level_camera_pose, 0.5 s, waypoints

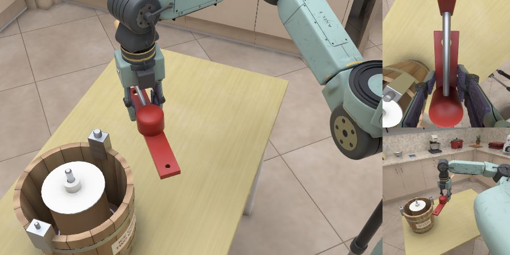R -96 653 632, -1 100 0, 94 1 35, 40. Base. Camera 887, 0 75 66, 100 0 0
R476663408499600500594501535040 B500500500

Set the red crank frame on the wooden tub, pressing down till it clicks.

R460649388500600499599500484000
